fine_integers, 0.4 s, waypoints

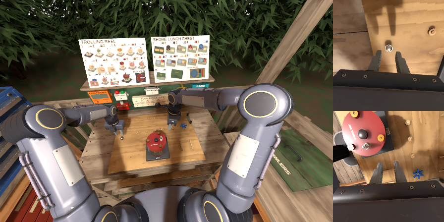R 463 -85 189, 2 14 -99, 98 -18 -1, 25. L 531 250 75, 0 0 -100, -17 -99 0, 32. Base. Camera 55 -11 723, 71 -10 -70, -14 -99 0
46349,-8526,18874,-23381,-19426,-1653,2486,53096,24998,7458,31306,-2615,-50,3208,0,0,0

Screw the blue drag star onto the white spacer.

55495,-19374,10804,-22364,-21754,-245,2486,53043,25008,7487,31307,-2615,-46,3208,7,-11,1
